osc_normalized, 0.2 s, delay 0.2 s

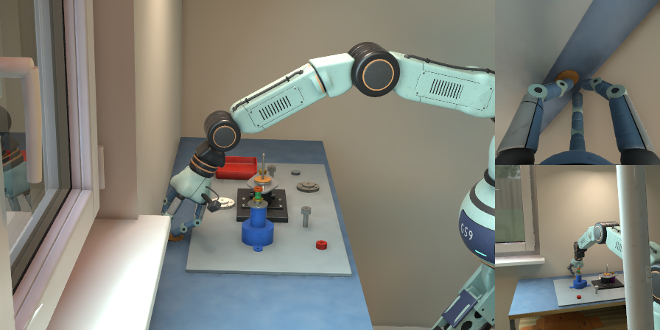R 749 -146 24, 43 -10 -90, 87 -19 45, 16, tips 0 -16 147, 13 8 147, -14 8 146. Base. Camera 1174 1484 781, -33 -88 -34, -94 34 3

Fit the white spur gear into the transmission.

[0.052, 0.151, 0.002, -0.006, -0.032, 0.047, 0.70, 0.000, 0.000, 0.000, 0.000, 0.000, 0.000, 0.000, 0.000, 0.000, 0.000, 0.000, 0.000]
